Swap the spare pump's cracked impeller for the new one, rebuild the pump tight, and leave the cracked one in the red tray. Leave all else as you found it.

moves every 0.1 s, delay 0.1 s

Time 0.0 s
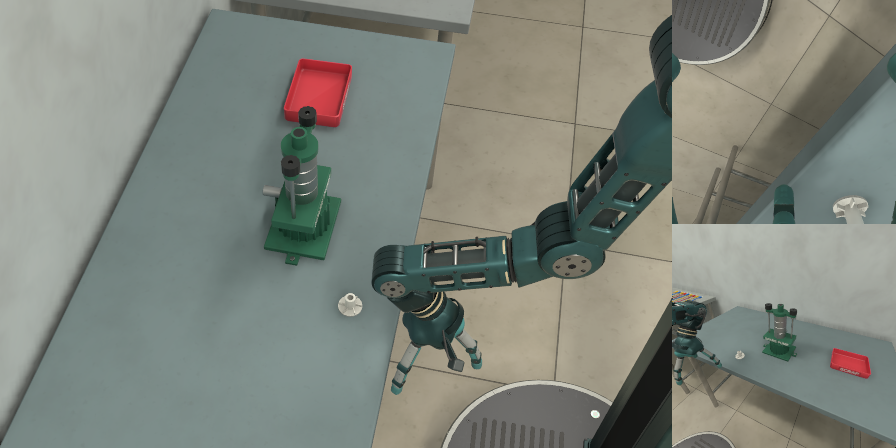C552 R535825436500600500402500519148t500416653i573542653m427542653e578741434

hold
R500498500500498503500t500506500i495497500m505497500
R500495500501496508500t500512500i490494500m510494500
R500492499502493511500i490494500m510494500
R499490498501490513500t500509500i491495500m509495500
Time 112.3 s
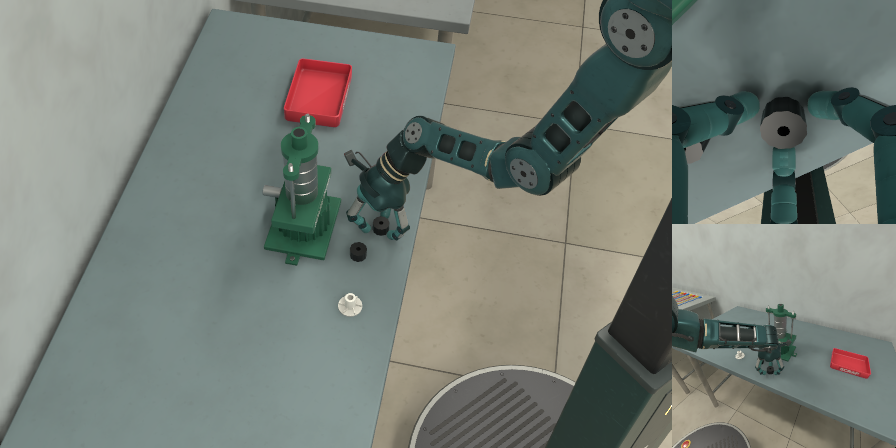C552 R517831510500600500598500522042t500470652i525515652m475515652e574740472

hold
R499492500500499500500t500502499i497498499m502499499
R498482500500497500500t500507498i492495497m508495497
R496469500500494500500t500503499i497498499m503498499
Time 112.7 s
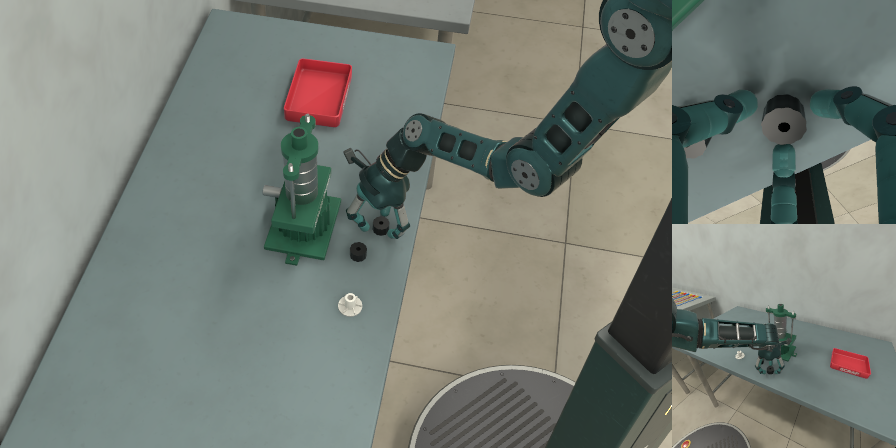C552 R517827510499600500597500524039t500471652i524514652m476514651e575741471

R493458500500491500500t500507498i492495497m508495497
R488451501500490499500t500497501i504502502m496502502
R485450501499490499500
R484450501499490500500
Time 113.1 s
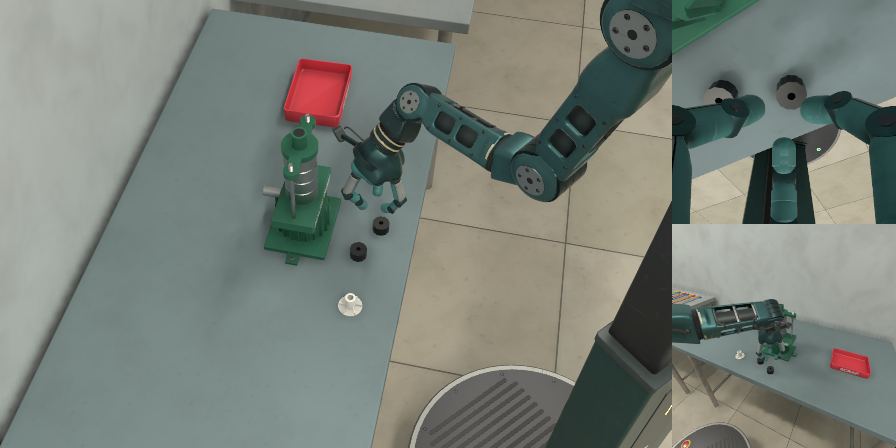C552 R512807511500600500593500537036t500473652i522513652m477513652e574741470

R484449501500490500500t500498501
R484450501500490499500
R484449502499489500500
R484449502499489500500
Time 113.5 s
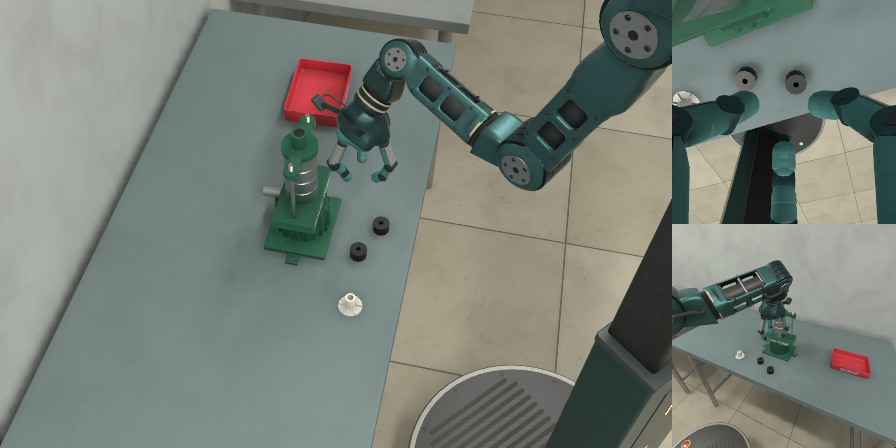C552 R506788511500600501587500550041t500471652i525514652m475514652e570739473

R483451501500490500500
R476455501500489499500
R468462502499488499500
R460475503499489500500
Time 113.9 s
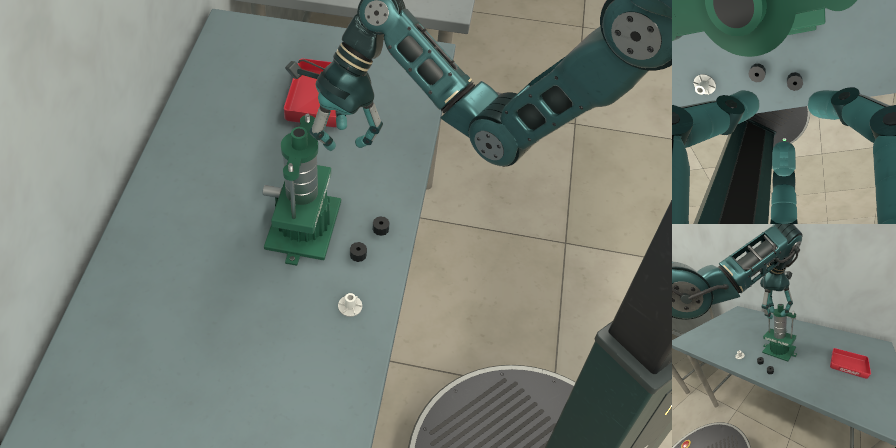C552 R495765512500600500576500565041t500471653i525514653m475514652e555731483

R456488503500490500500
R464496502500493500500
R477499502500496500500
R490500501500498501500
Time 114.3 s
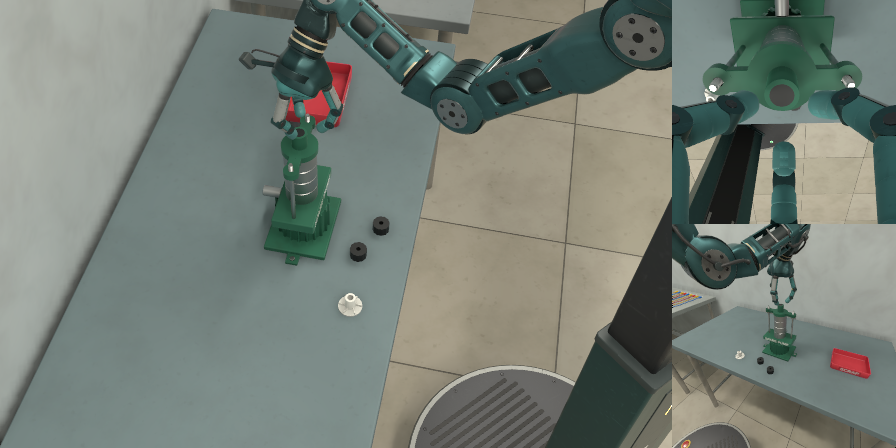C552 R480762513501600500568499573041t500471653i525514653m475514652e543722488

hold
hold
hold
R500505500
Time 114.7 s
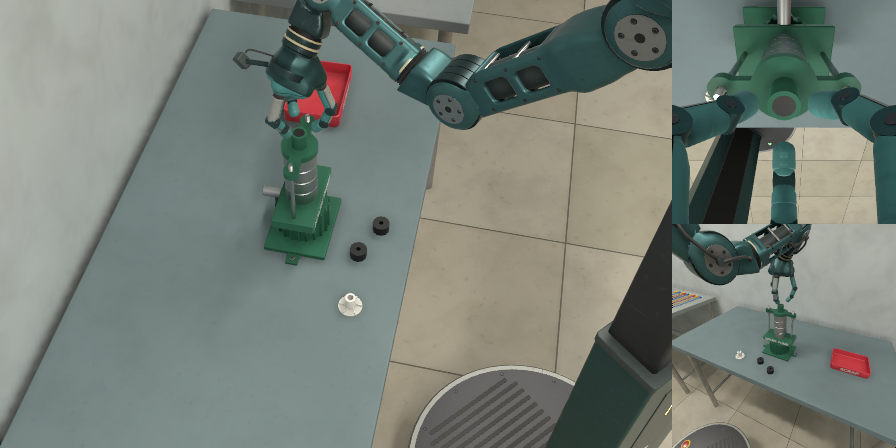C552 R479762513500600500568500574041t500471653i525514653m475514652e543722488

R500510500
R500515500
R500517500t500503500i498499500m502499500
R500515500t500505499i493496498m506496498
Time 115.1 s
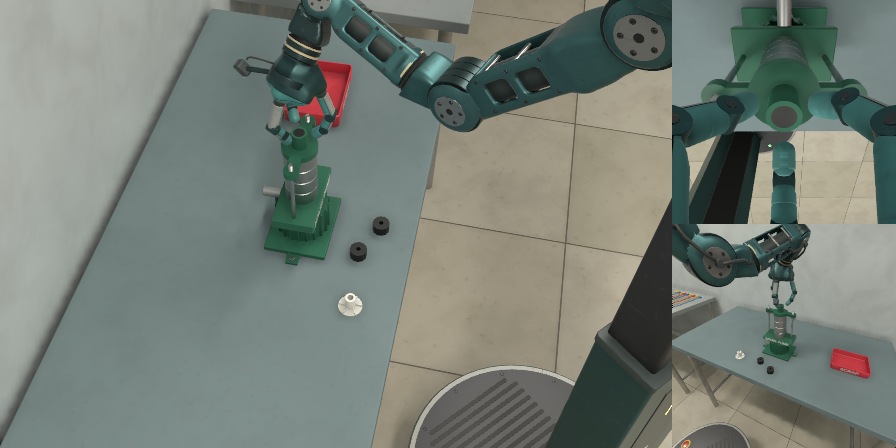C552 R479768513500600500568500574041t500471653i525514653m475514652e544723488

R500510500t500502500i498499500m502499500
Rt500506498i493496497m507496497
R500501500t500499500i502501501m498501501
Rt500502501i499500501m501500501
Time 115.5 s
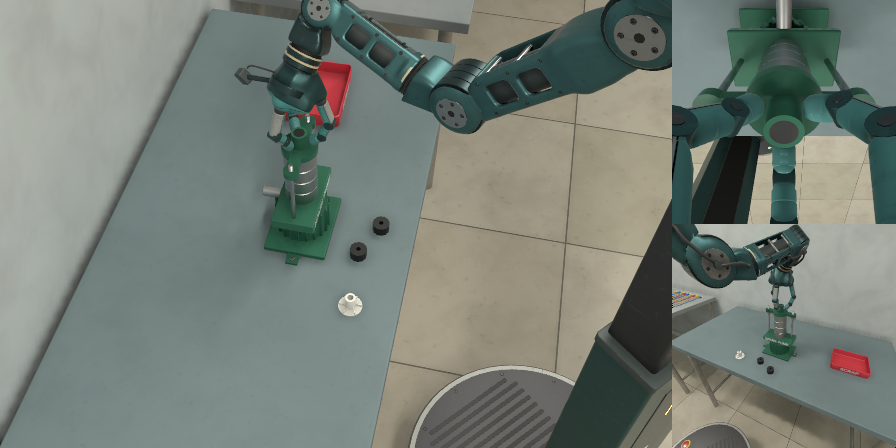C552 R479771513500600500568500574030t500476652i520511651m480512651e544723488

Rt500505501i496498502m504498502
Rt500501500i499499500m501499500
Rt500509496i488493495m511493495
R500501500t500502499i497498499m503499499
Rt500510497i487493495m512493495
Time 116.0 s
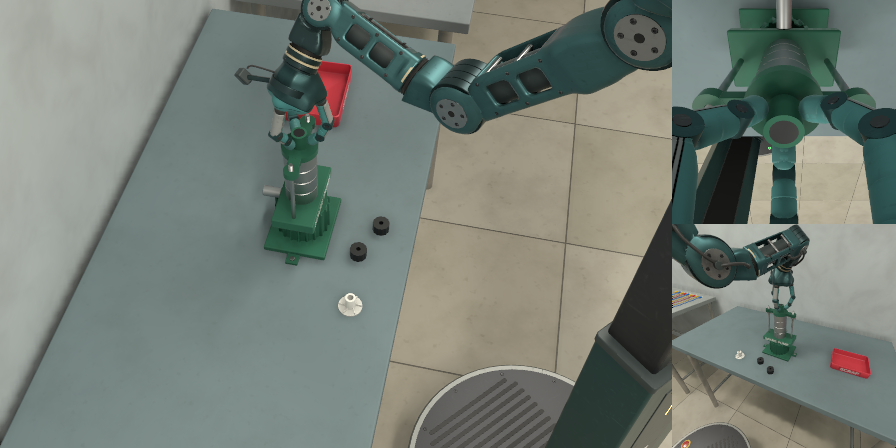C552 R479771513500600500568500574026t500479652i518510652m482511652e544723488

Rt500517493i479488488m521488488
Rt500521489i474485482m526485483
Ri474485483
Rt500520490
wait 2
R500495500
R500489500
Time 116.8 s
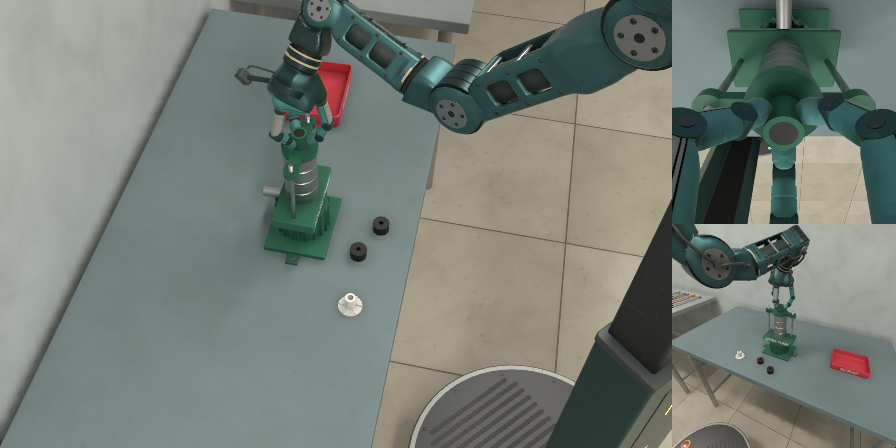C552 R479771513500600500568500574022t500481652i516509652m483510651e544723488

R500482500
R500479500
R500480500
R500484500
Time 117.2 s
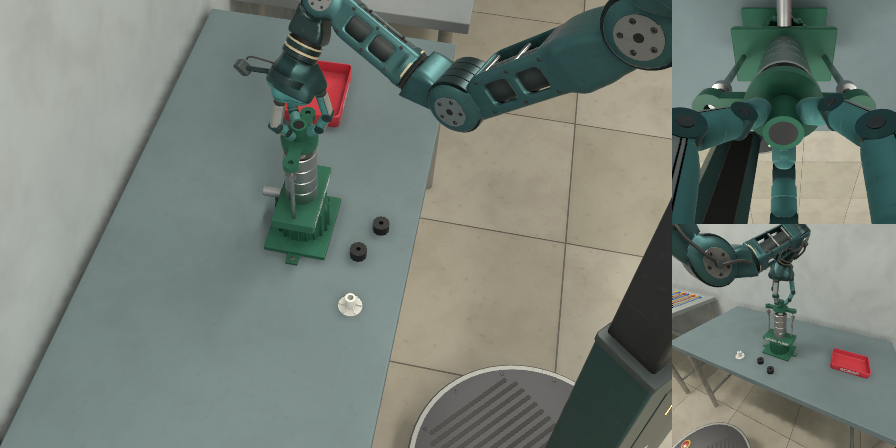C552 R479765513500600500568500574022t500481652i516509652m483510651e543722488

R501491500
hold
hold
hold
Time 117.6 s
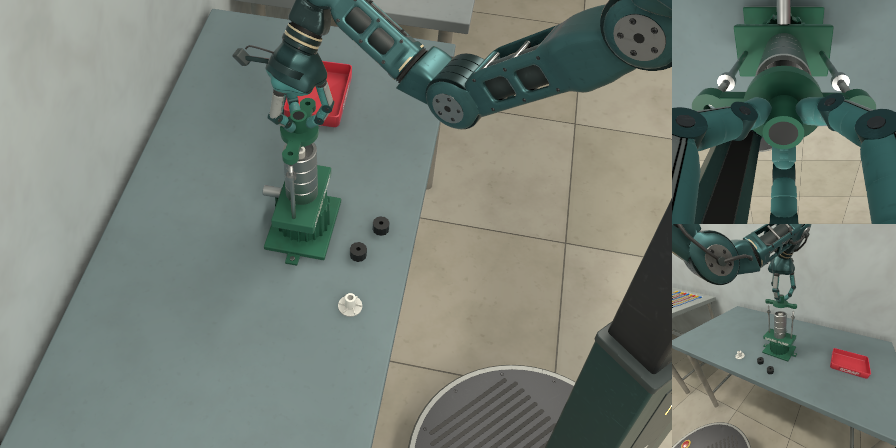C552 R479760513500600500568500574022t500481652i516509652m483510651e543721489

R507498504500502500500
R517498509500504500500
R530503515500507500500
R540509520500510500500
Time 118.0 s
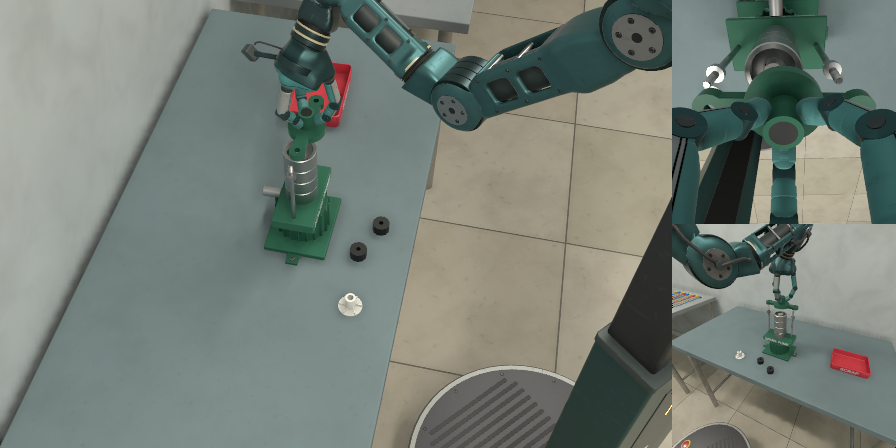C552 R484760515500600500571500571022t500481652i516509652m483510651e545723489

R543521521500513500500
R539532519500514500500
R532541516500513500500
R525546513500512500500
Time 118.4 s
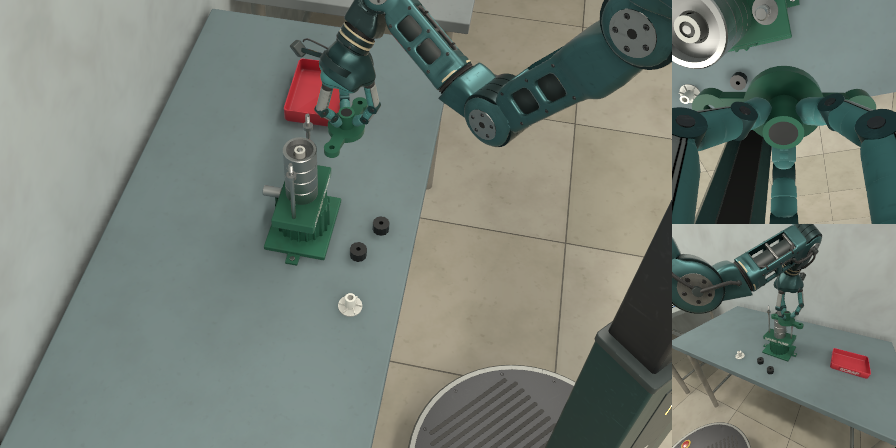C552 R503774525499600500584501554022t500481652i516509652m483510651e561732487

R520550510500511499500
R518551509501510499500
R517551508501510500500
R517551508501511500500
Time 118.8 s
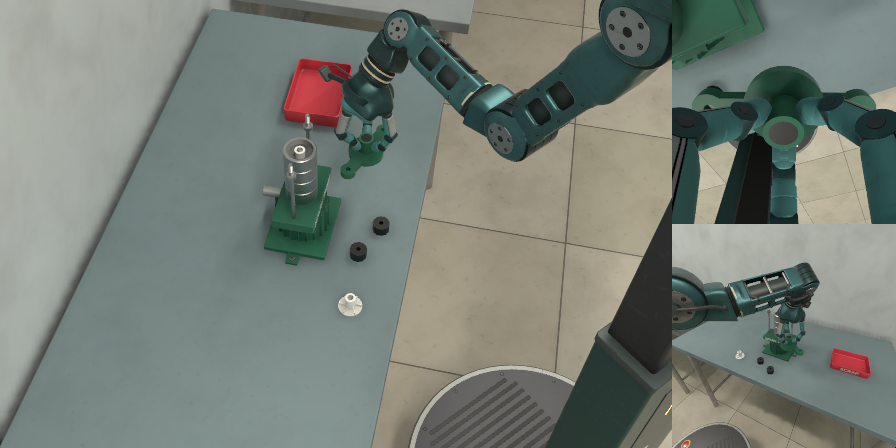C552 R511796529500600500592500540022t500481652i516509652m483510651e567736484

R516552508500511500500
R515551508501510500500i475487484
R512545507501509501500
R509538505501508501500
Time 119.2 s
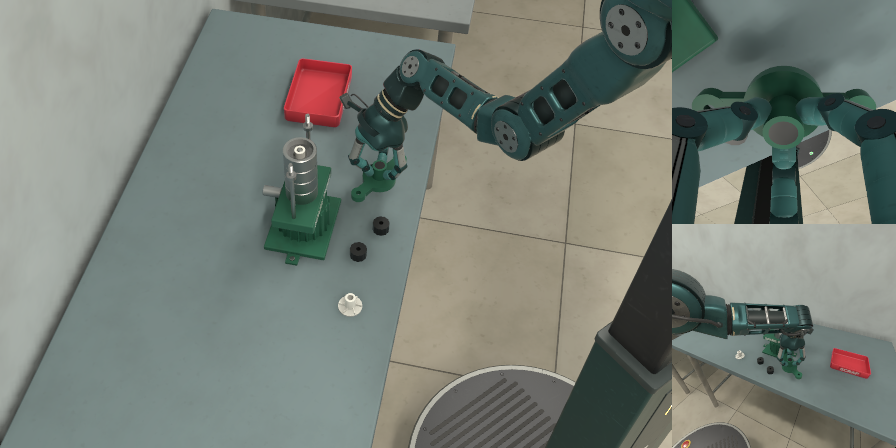C552 R518818532500600500597500525022t500481652i516509652m483510651e568735486

R505526503
R502514501500502500500t500515493i480490489m520489489
R500506500t500505498i493496497m507496497
Rt500499500i501500500m499500500
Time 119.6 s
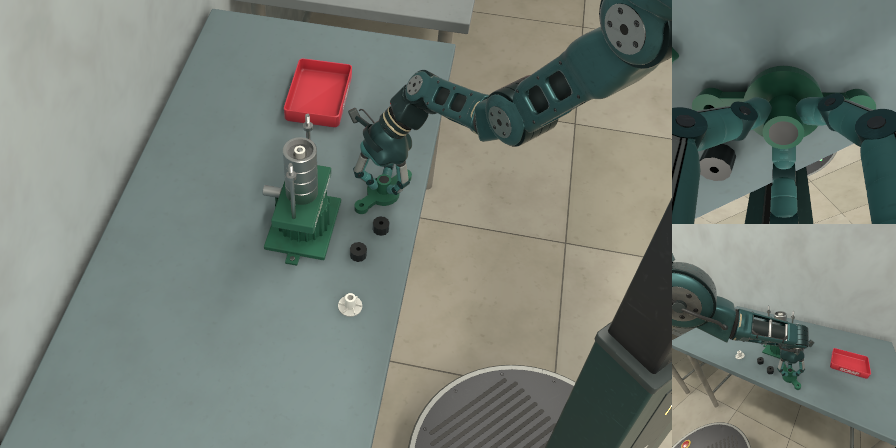C552 R519826533500600500598500521022t500481652i516509652m483510652e567733490

Rt500499500
Rt500498500i501501500m499501500
Rt500498500i502501500m498501500
Rt500494500i506503500m495503500
Rt500493500i507504500m494504500
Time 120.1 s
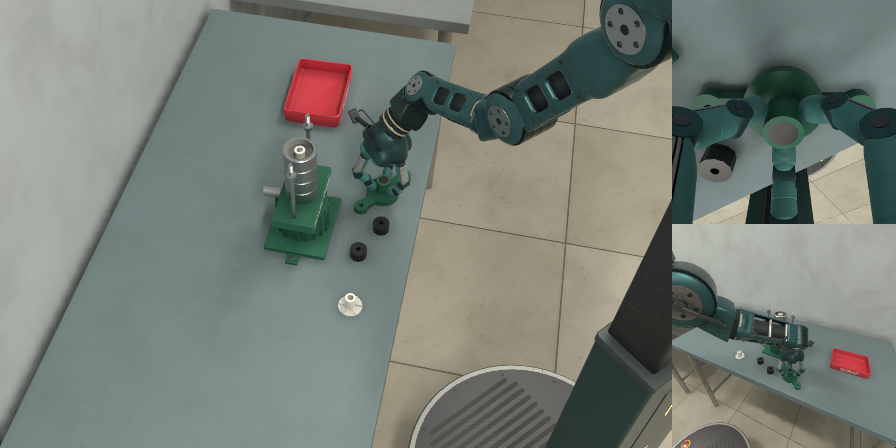C552 R519826533500600500598500521028t500477652i519511652m480511652e566733490

Rt500495500i505503500m495503500
hold
hold
hold
R500493500500498500500t500494500i506503500m495503500
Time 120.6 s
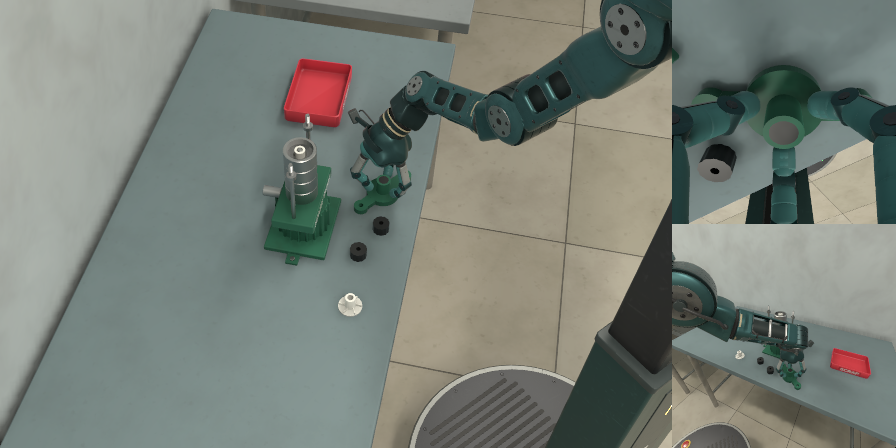C552 R519826533500600500598500521041t500472652i525514652m475515652e566733490

R500483500500497500500t500488500i510506500m490506500
R500469500500495500500t500484500i514508500m487508500
R500458500500493500500i510506500
R501451500500492500500t500494500
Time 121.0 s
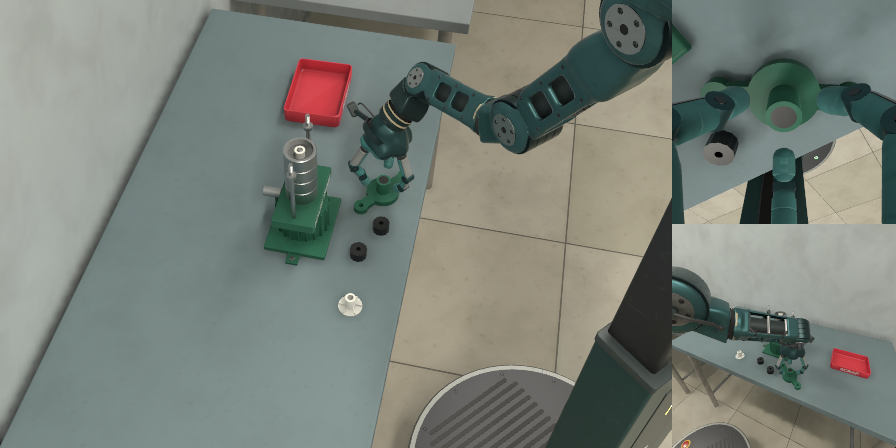C552 R519816533500600500596500527065t500459652i535520652m465520652e570736485

R500449500500492500500
R500449500500492499500
R500448500499492499500
R499447500499491500500
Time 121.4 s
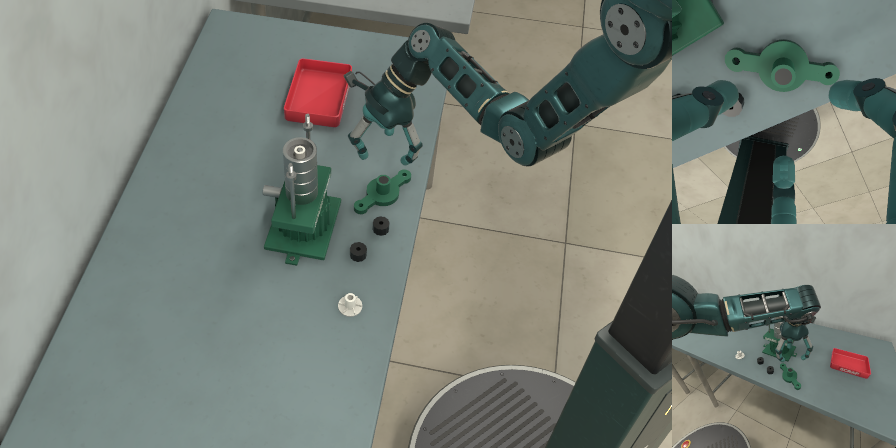C552 R519797533500600501593500536073t500455652i538522652m461522652e571737483

R499447501499491500500
R499448500500492499500
R496451499500492499500
R482465491499491500500
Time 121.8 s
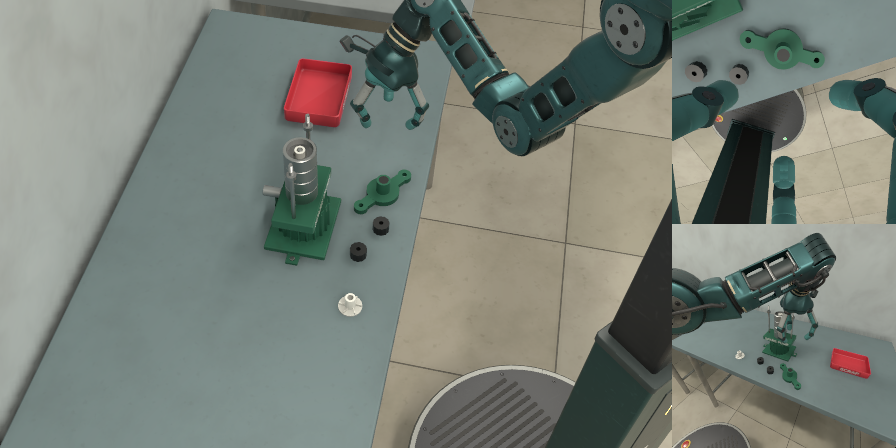C552 R519772533500600501587500549073t500455652i538522652m461522652e567734489

R467481483499491500500
R457493478499491500500
R453498477500491500500
R452500477500492500500
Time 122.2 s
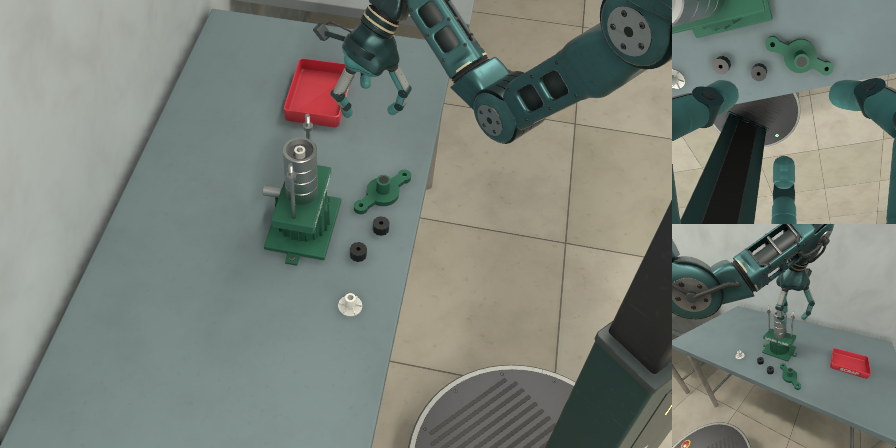C552 R504764525500600500580500561073t500455652i539522652m461522652e557730490

R454500477500492500500
R456501478500492501500
R460502480500492501500
R473507486500494501500
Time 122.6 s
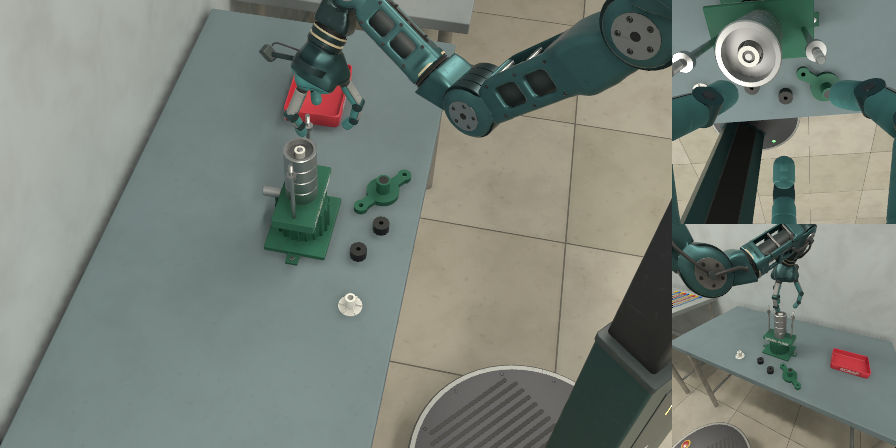C552 R484764515500600500571500570073t500455652i539522652m461522652e546724488

R487511493500496501500
R497509498
hold
R501500501
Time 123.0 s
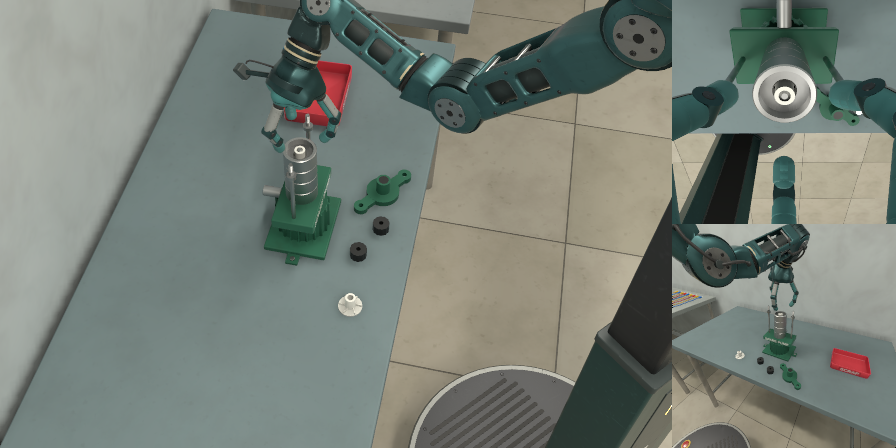C552 R479768512500600500568500574073t500455652i539522652m461522652e544723488

R500500501500500500500
R500500500
R500501500
R500506500
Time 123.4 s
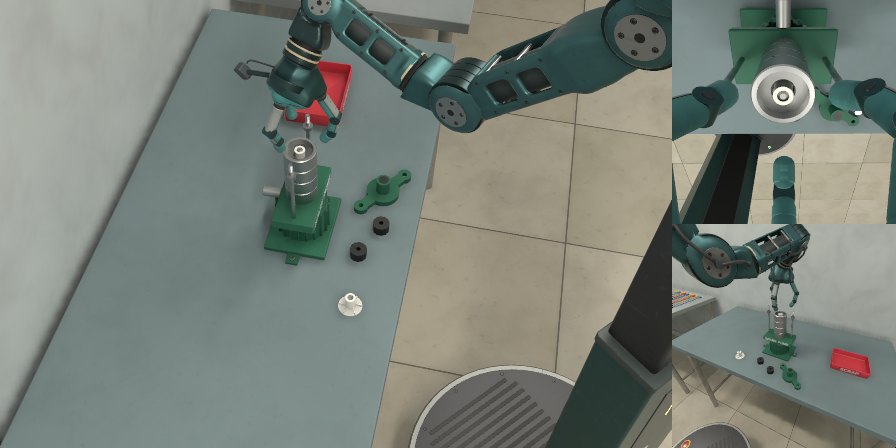C552 R479768513500600500568500574073t500455652i539522652m461522652e544723488

R500513500
R500524500
R500533500
R500534500
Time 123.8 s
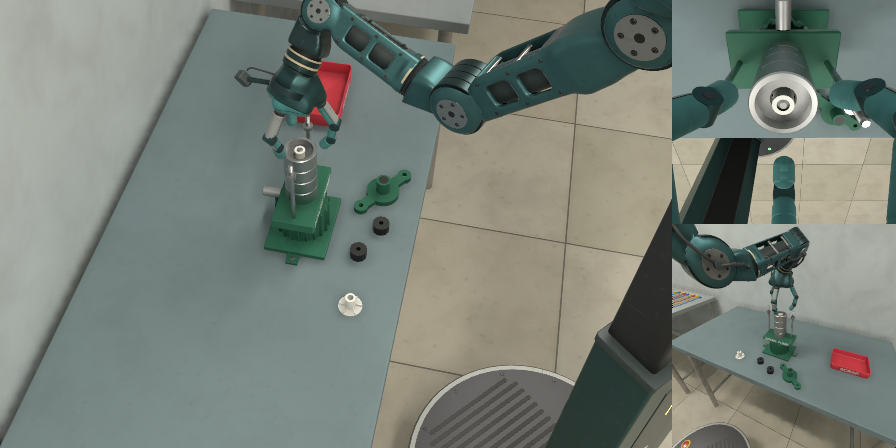C552 R479776513500600500568500574073t500455652i539522652m461522652e544723487

R500530500t500502500i498499500m502499500
R500521500t500505499i493496499m507496499
R501513500t500502500i498499500m502499500
R500506500t500506499i492495499m508496499
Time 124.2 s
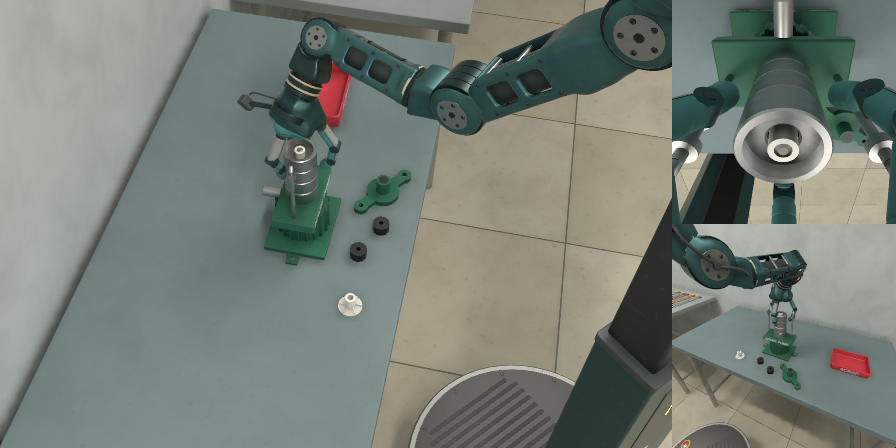C552 R479787513500600500568500574066t500458652i535520652m464521652e544723487

Rt500499501i502501501m498501501
hold
Rt500501501i499499501m501499501
Rt500506500i496497500m504498500
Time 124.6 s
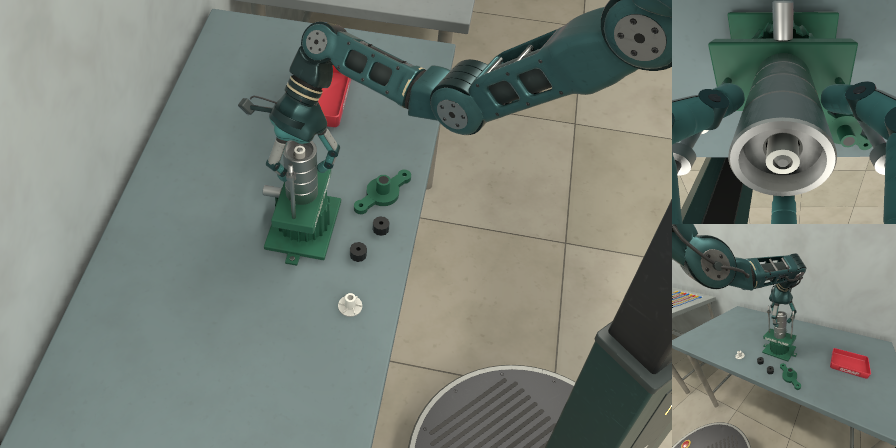C552 R479788513500600500568500574066t500458652i535520653m464521652e544723487

Rt500505500
Rt500505500i495497500m505497500
Rt500503499i495497499m505497499
Rt500512496i485491494m515491495
Rt500520493i475486489m525486489
R500500500t500523492i472484486m528484487
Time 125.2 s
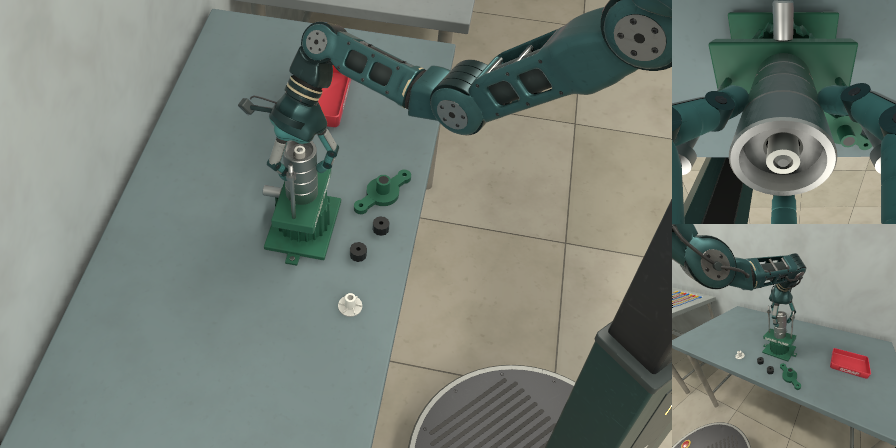C552 R479788513500600500568500574056t500464652i530518653m468518653e544723487

Rt500522492
Ri474485487
hold
Ri474485488
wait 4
R501499499
hold
hold
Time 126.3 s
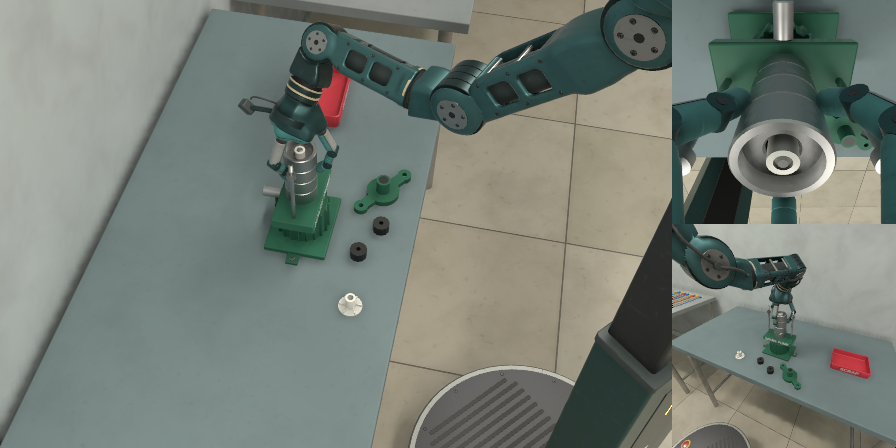C552 R479788513500600500568500574053t500465652i529517652m469518652e545724487

hold
R500493500
R500487500
R500479500
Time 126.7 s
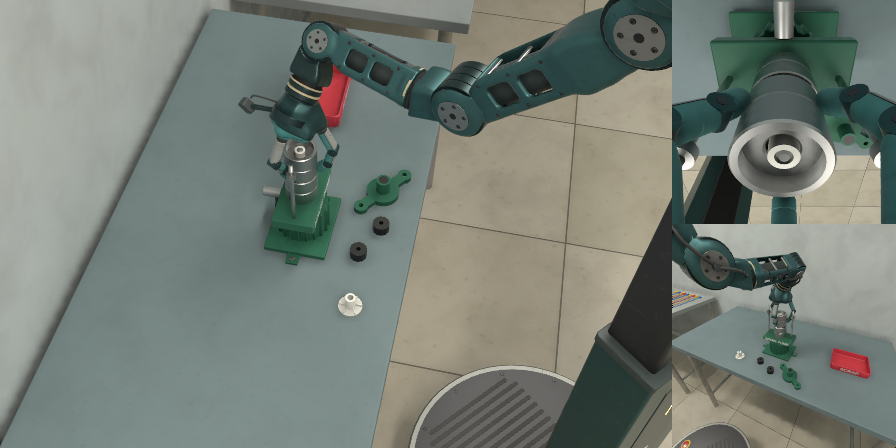C552 R479786512500600500568500574053t500465652i529517652m469518652e545724487

R500472500
R500465500
R500463500
R500469500
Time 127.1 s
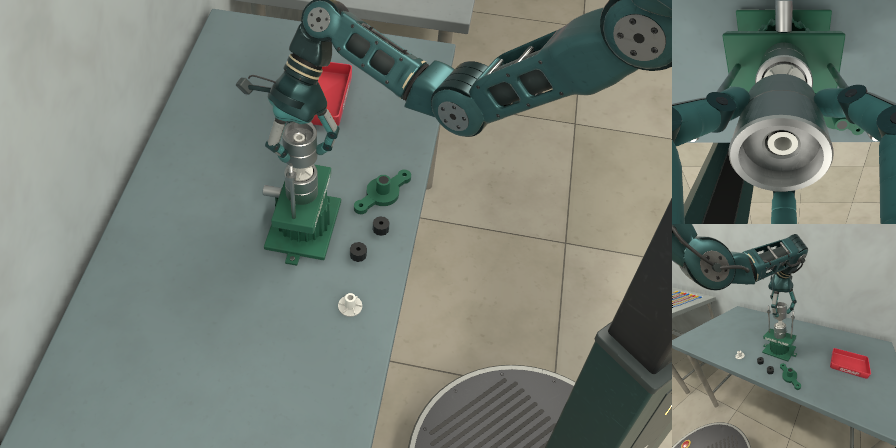C552 R479772512500600500568500574053t500465652i528516652m468518652e544723487

R500480500
R500490500
hold
Ri476487489m527483488
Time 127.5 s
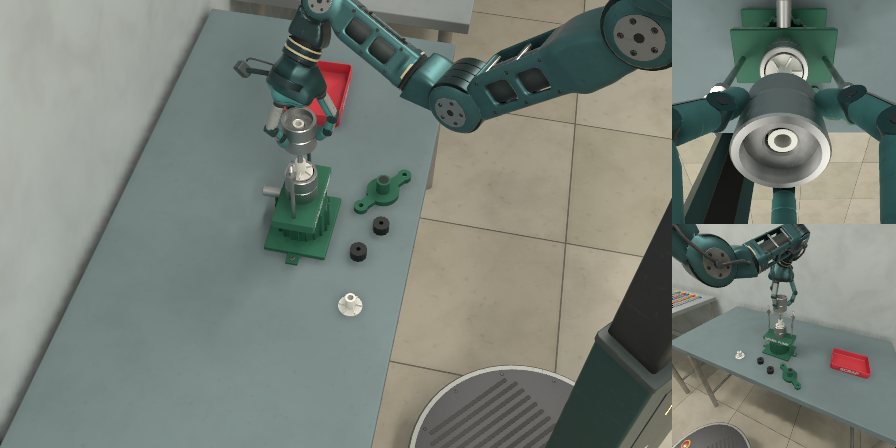C552 R479767512500600500568500574053t500465652i528516652m468518652e544723488

Rm527483488
R501498500m527483488
R501491499500501500500m527482487
R500484495500503500500m527482487
R498480481500507500500m527482487
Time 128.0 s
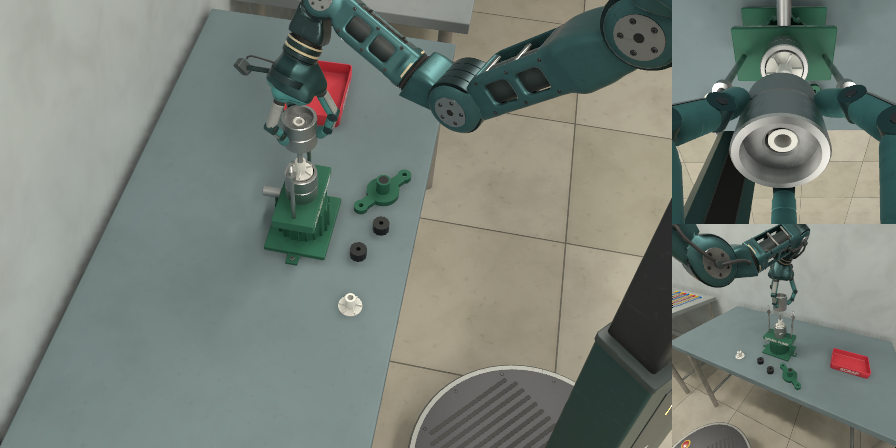C552 R479763512500600500569500572053t500465652i528516652m468518652e544723487

R497480465500510500500m527482487
R496487453500510500500m526482487
R496494448500509500500m526482487
R496499446500509500500m526482487
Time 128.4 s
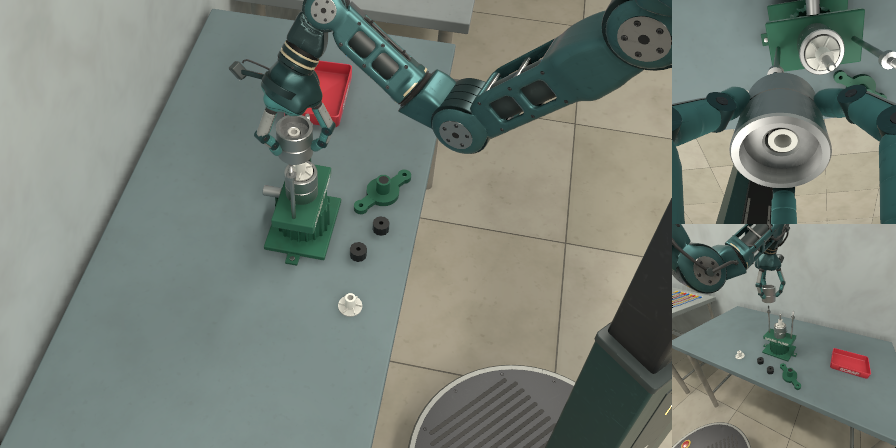C552 R478758493500600500579500562053t500465652i528516652m468518652e545728477

R495500447499510500500m527482487
R495504449499510500500i476487489m527481487
R496511452500510500500i476487489m526481487
R498527465500511500500i476487489m526481487
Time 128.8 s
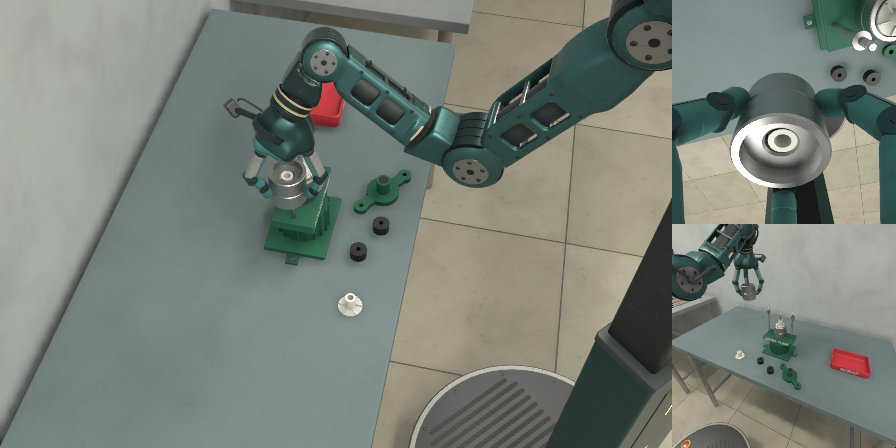C552 R476760471500600500587500549053t500465652i528516652m468518652e548732465

R499541479500511500500i476487489m526481487
R500550491500510500500i476487489m526481487
R500552499499509501500i476487489m526481487
R500553502499509501500i476487489m526481487
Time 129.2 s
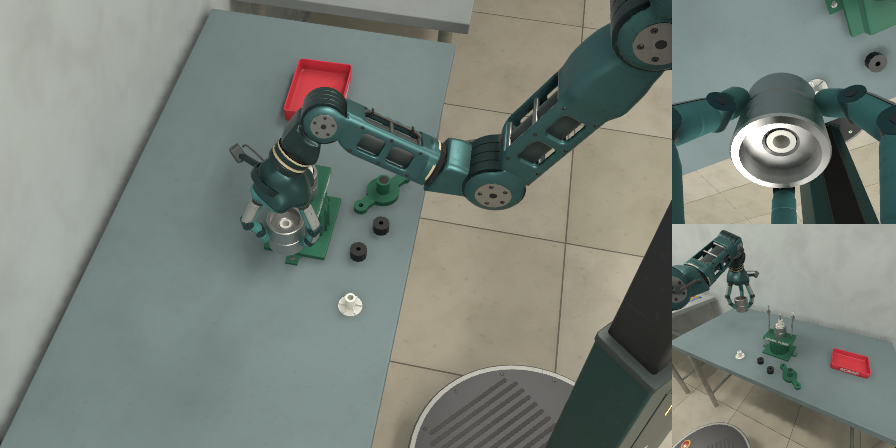C552 R475778465501600500593499536053t500465652i528516652m468518652e554736461

R500553502500509500500i476487489m526481487
R501553501501509500500i476487489m526480487
R501552500500510501500i476487489m526480487
R500552501500510501500i476487489m526480487
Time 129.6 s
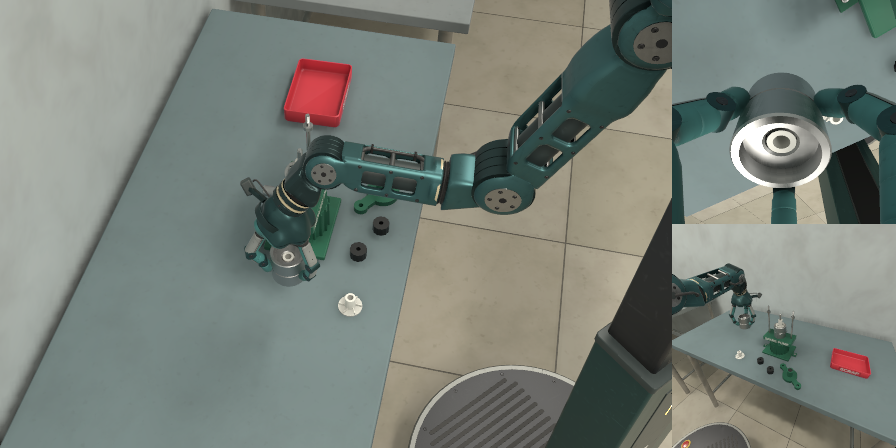C552 R475801465501600500597499523053t500465652i528516652m468518652e557737460

R500551501500509501500i476487489m526480487
R500544501500507501500i476487489m526480487
R500535501500506500500i476487490m526480487
R499522501i476487490m526480487
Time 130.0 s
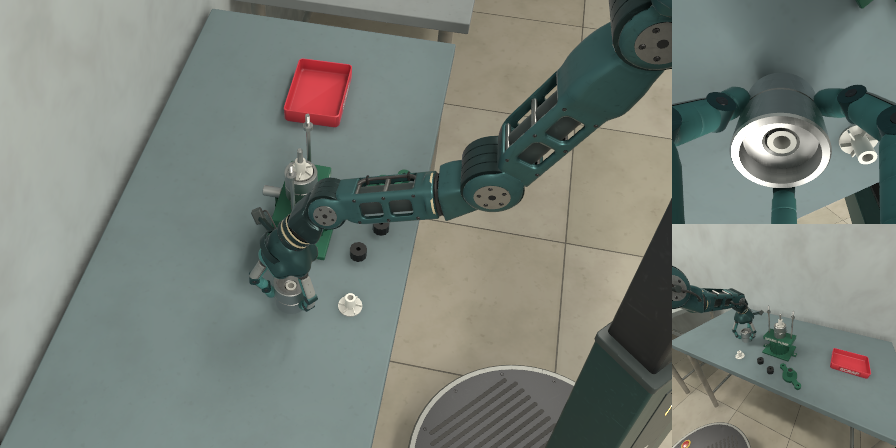C552 R475823465501600500600499510053t500465652i528516652m468518652e550734460

R500513501t500517494i482490493m520485491
R500506501t500506499i494497498m507494498
Rt500499500i501500500m499500500
Rt500499500
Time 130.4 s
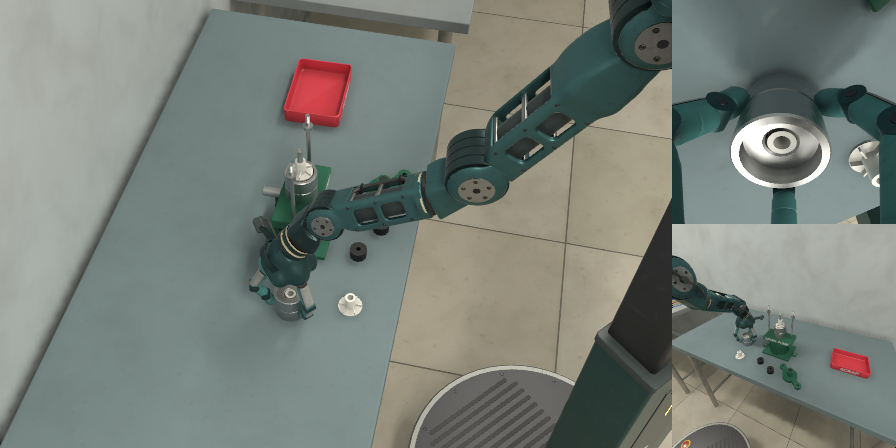C552 R475827465500600500600500509055t500463652i529517652m467519652e547732460

Rt500499500i501501500m499501500
Rt500498500i502501500m499501500
Rt500495500i507504500m496503500
Rt500492500i509505500m493504500
